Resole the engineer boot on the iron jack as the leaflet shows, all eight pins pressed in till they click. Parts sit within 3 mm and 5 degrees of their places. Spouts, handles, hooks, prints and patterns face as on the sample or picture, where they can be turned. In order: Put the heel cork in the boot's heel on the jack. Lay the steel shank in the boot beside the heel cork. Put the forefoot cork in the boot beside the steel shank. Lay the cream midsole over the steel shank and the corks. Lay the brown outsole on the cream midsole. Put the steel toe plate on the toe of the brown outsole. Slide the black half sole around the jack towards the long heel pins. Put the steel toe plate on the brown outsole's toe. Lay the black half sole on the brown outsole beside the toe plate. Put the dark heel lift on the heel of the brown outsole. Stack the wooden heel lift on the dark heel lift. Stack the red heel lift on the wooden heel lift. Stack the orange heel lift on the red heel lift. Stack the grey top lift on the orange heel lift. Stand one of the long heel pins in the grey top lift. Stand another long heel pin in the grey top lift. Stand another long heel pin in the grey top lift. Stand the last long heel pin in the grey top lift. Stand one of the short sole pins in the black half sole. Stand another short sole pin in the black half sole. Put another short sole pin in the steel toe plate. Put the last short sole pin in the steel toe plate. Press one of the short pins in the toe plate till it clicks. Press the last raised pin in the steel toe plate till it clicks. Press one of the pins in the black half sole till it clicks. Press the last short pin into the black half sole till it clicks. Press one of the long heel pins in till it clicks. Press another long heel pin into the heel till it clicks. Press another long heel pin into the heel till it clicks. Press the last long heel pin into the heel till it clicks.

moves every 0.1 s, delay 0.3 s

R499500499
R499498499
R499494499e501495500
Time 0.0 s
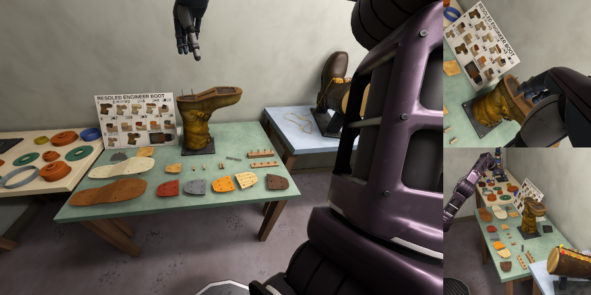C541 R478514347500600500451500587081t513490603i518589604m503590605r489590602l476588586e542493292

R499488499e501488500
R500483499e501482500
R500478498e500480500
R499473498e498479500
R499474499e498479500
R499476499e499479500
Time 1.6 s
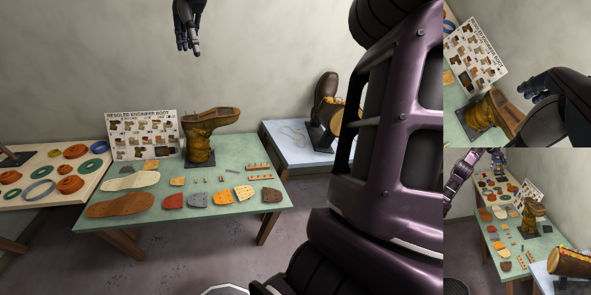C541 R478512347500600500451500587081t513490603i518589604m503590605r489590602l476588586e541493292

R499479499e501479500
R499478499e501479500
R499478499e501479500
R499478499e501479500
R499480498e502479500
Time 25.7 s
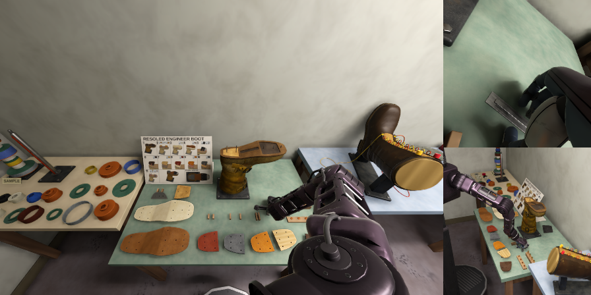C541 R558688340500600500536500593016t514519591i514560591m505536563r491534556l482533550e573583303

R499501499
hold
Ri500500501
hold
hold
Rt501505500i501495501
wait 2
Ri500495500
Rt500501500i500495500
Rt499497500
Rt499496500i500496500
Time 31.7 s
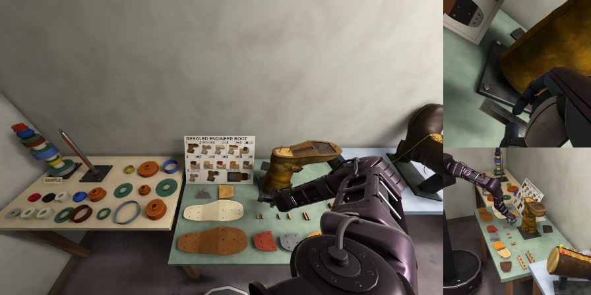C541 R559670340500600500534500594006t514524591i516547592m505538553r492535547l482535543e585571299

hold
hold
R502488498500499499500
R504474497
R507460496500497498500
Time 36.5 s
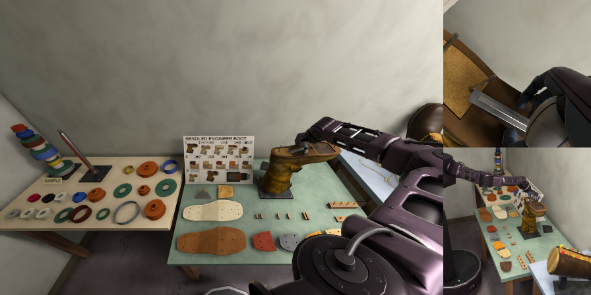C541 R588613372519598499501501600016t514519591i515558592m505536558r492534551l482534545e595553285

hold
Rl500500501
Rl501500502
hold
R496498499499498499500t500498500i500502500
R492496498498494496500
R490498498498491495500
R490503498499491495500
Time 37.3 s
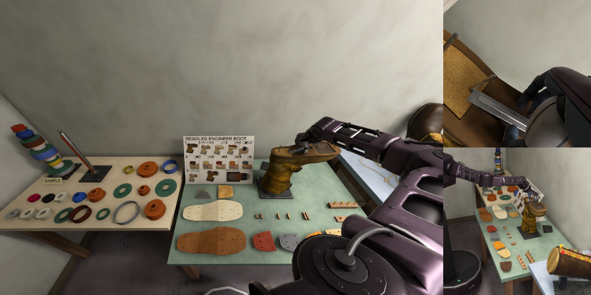C541 R588613372519598499501501600013t514521590i514558591m505536562r492534556l482533550e595553285

R492506498499493496500
hold
hold
hold
hold
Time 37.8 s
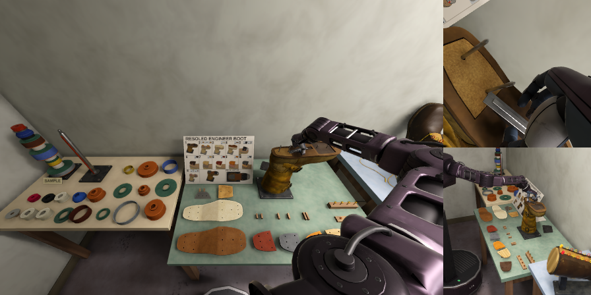C541 R584613371527596499488505599016t514519590i514560591m505536562r492534556l482533550e595553286

R499500499
R499501499
hold
R499501500
R499501500
R499501499
R499501499i499500500
Ri499500501
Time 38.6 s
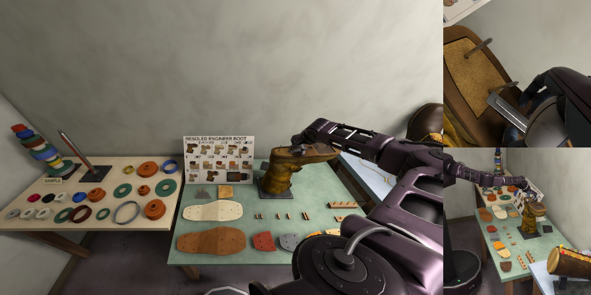C541 R584614371527596499488504599016t514519590i514560591m505536562r492534556l482533550e595553286

hold
hold
Rt500505500i500495500
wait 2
Ri500496501
Ri500496501
Rt500498500i500496501
Rt500496500i500496500
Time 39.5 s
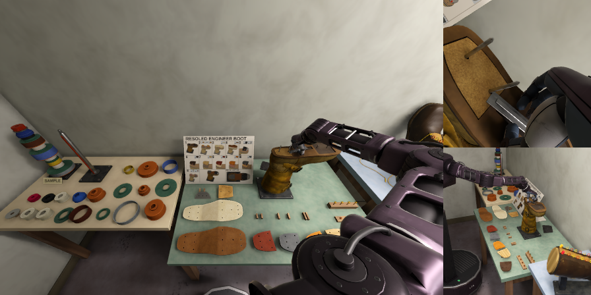C541 R584614371527596499488504599010t514523590i515555591m505536562r492534556l482533550e595553286

Ri500495500
hold
Ri500496501
R499501499i500496500
Ri500496500
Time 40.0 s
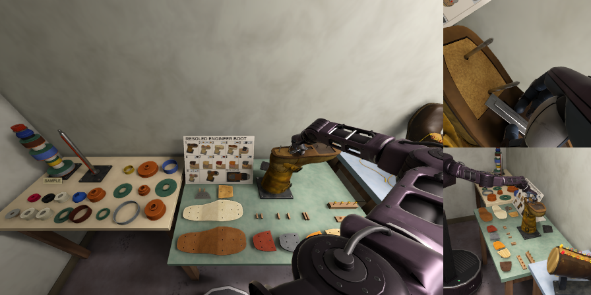C541 R584614371527596499488504599009t514521590i515549591m505536562r492534556l482533550e595553286

R500501499t500503499i500499499
Rt501506498i501498498m500500498r500500498l500500498
Ri501497498m500500497
Ri501496498r500500497
Rt500503499m500500497l500500498
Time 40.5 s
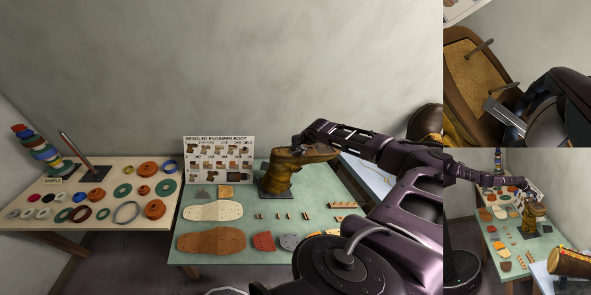C541 R584614371527596499488504599008t514520590i516546591m505536562r492534556l482533550e595553286

Rm500500497r500500498
Rr500500498l501500498
Rm500500497r500500498l501501498
hold
R500500501m500500497r500500498l500500498
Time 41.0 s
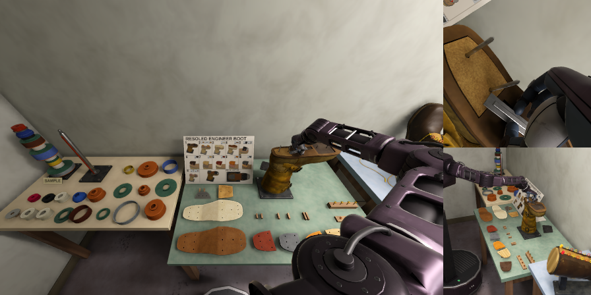C541 R585614371527596499488505599005t515524590i516547591m505536558r492534552l482533547e595553287

R503496501500504499500
R506492502501507498500
R509491502501510497500i500494498m500501499r500501498l500501499
R510493501501511497500
R507496501501508497500
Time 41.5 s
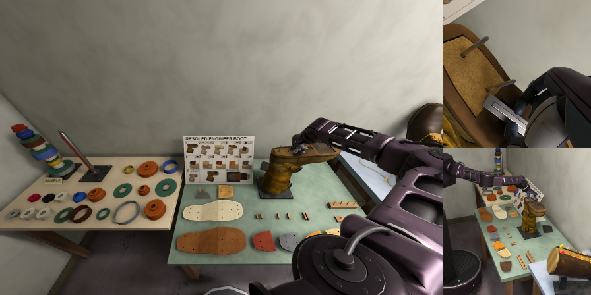C541 R586613371527596498492505600005t515524591i516546591m505536554r492533549l482534544e595553286

hold
Ri501496498r499501499l500501499
hold
hold
R498500499500500503500
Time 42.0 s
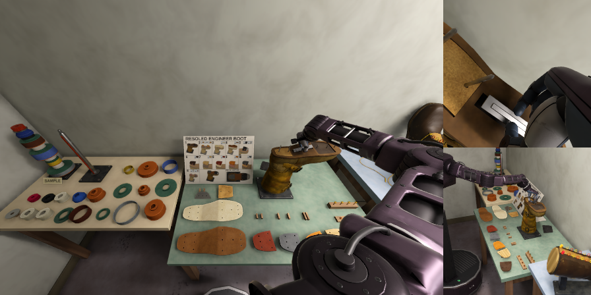C541 R589611372531595496504503600005t515524591i516546591m505537553r492534548l482535543e594554287

R497501499500500505500
R497503499500500504500
R497504499
R497503500
hold
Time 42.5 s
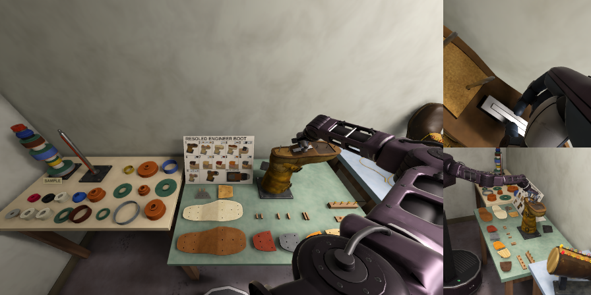C541 R589612372527596496504504600005t515524591i516546591m505537553r491535547l482536542e594553287

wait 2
Rt500502499i500498500
Rt500501500i500499500
Rt500498500i500502500
Rt500495500i500504500
Rt499490499i499515500m500499502r500500501l500499501
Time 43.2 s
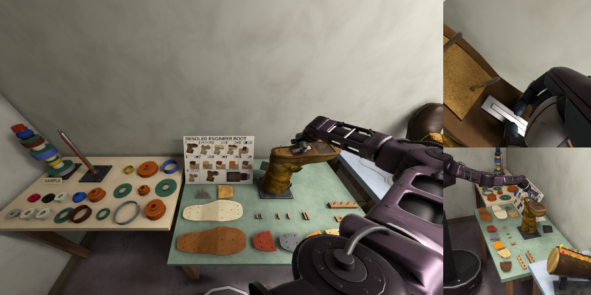C541 R588613372526596496504504600005t515524591i516546591m505537553r491535547l482536542e594554287

Rt498490500i498514500m500500505r500499505l501497503
Rt499495499m500499506r500499504l500499504
Rt500502499i499505500m500499506l500499503
Ri499503500m500500504r500500502l500500504
Rm500500503
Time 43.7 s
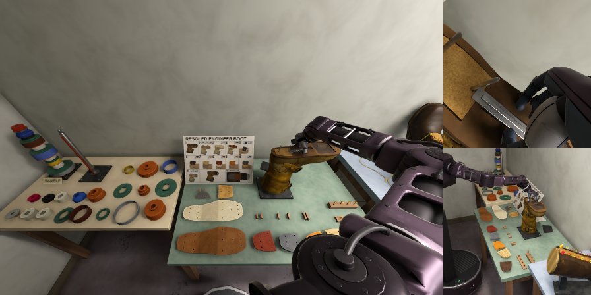C541 R588613372526596496504504600019t514515591i515557591m505537555r491535548l482534544e594554287

Rt500501500r500500502l501499503
Rr500500502l500500501
Rl500500501
Ri500500501r500500502
hold
R499499499t500501500i500499501
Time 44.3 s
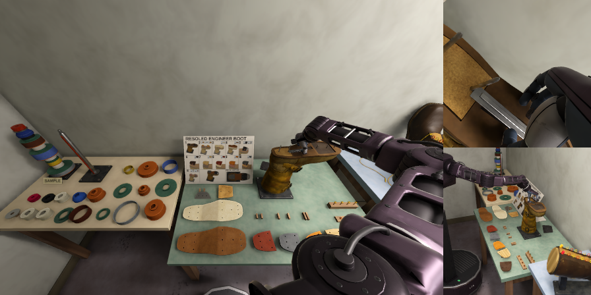C541 R588613372526596496504504600020t514517590i514563591m505536562r491534554l482533550e594554287

R495498497500500501500t500503500i500497500
R491497496499501501500t500506499i501495499m500500498r500500497l501500498
R490500496499501501500i501495498m500500497
R491505497t500505499
R494505498t500498501i500501501m500500502r500500502l500500502
Rr500500502l500500502
R499500499t500496501
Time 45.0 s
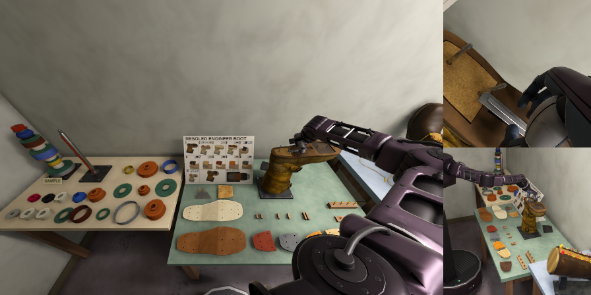C541 R585613371524597495505504600012t514522590i514557590m505536560r492534553l482533548e594553287

Rr500500501
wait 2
R499500499
R499501499
hold
R499502499
Ri499501500
R499501499
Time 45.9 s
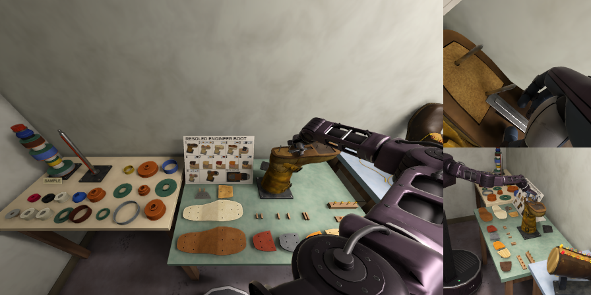C541 R584614370524597495504504600015t514519591i514559591m505536562r492534555l482533550e594554287

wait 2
Rt500505500i500496501
hold
Rt501505500
Ri501496501
Ri500496501
Rt500497500i501496501
Rt499496500i500495500
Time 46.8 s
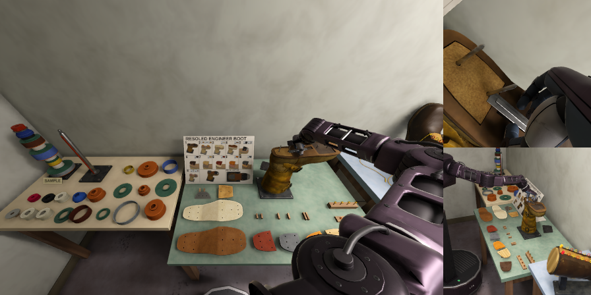C541 R584614370524597495504504600009t514524591i514556591m505536562r492534555l482533550e594554287

Rt500499500i500499500
Rt500504498i500497498m500500499r500500499l500500499
Rt501506498i501496498m500500497r500500497l500500498
Rt501506498i501495498l501500498
Rm500500497l501500498
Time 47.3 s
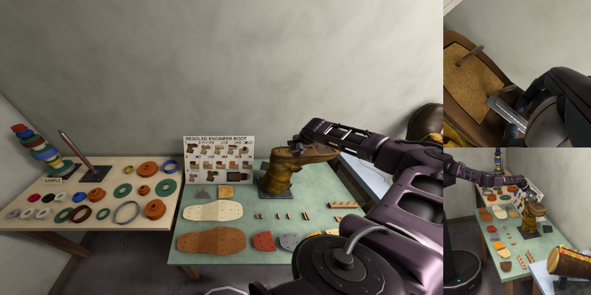C541 R584614370524597495504504600009t514522591i515551592m505536562r492534555l482533550e594554287

Rt500503499m500500497r500500498l501500498
Rr500500498
Rm500500497r500500498l500500498
Rr500500498l500500498
Rm500500497r500500498
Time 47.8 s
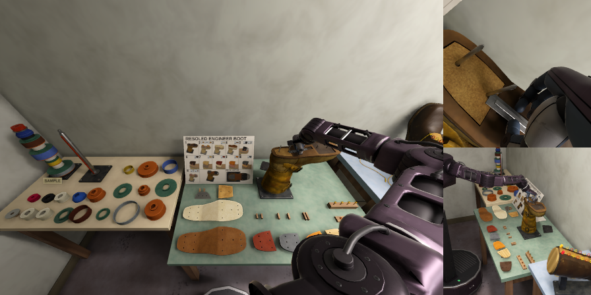C541 R584614370524597495504504600004t515527589i515551591m506536558r492534552l483533547e594554287

hold
Rr500501498l500501498
Rm500501499
hold
R500500499
R503495499501499499500
R507491499503498497500m500501499r500501499l500501500
R510490499505497496500
R510493500506497496500t501505499i501495498
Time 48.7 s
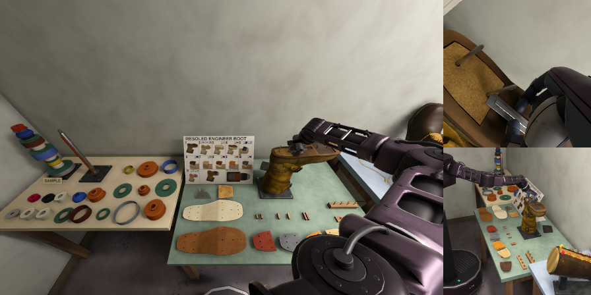C541 R584614370524597495504504600005t515527589i515551591m506537553r492535548l482534543e594554287

R506496500504498497500
hold
hold
hold
R498500500500500497500
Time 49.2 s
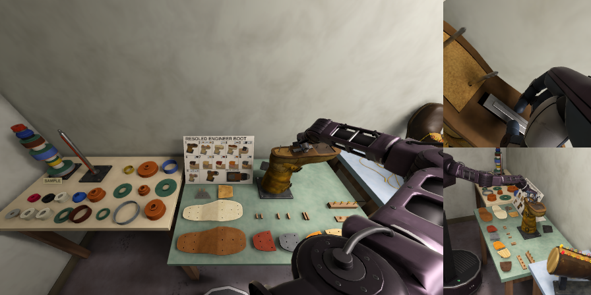C541 R589611371530595502500497600005t515526590i516550591m506538552r492535547l482535543e596552284

R497502501500499494500
R497504501
R497505501500500498500
R498503500
hold
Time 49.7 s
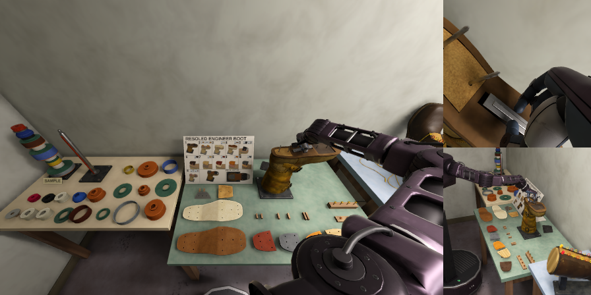C541 R589611371534594503499497600005t515526591i516550591m506538552r492535547l482535543e595552285

hold
Rt500504498i500496499
Rt500501499i500499499
Rt500499500i500501500
Rt500496500i500504499
